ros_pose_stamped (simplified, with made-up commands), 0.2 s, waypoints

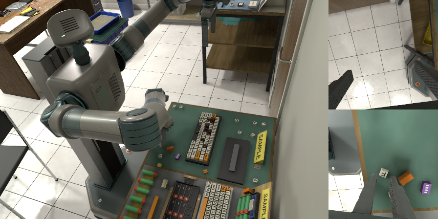R 359 -40 40, -4 -8 -100, 98 -20 -2, 26. L 443 506 268, 0 0 -100, 0 -100 0, 128. Base. Camera 768 -665 972, -35 62 -70, 92 38 -13
right_pose: {position: {x: 0.3594, y: -0.0402, z: 0.0400}, orientation: {x: 0.773, y: 0.632, z: -0.042, w: 0.020}}
right_gripper: {position: 0.0261}
left_pose: {position: {x: 0.4433, y: 0.5057, z: 0.2683}, orientation: {x: -1.000, y: -0.001, z: 0.001, w: 0.000}}
left_gripper: {position: 0.1280}
base: {forward: 0.0000, left: 0.0000, turn_left: 0.000}

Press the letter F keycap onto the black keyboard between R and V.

right_pose: {position: {x: 0.3570, y: -0.0418, z: 0.0271}, orientation: {x: 0.840, y: 0.540, z: -0.044, w: 0.027}}
left_pose: {position: {x: 0.4429, y: 0.5057, z: 0.2682}, orientation: {x: -1.000, y: 0.000, z: 0.001, w: 0.001}}
base: {forward: -0.0004, left: 0.0002, turn_left: 0.000}
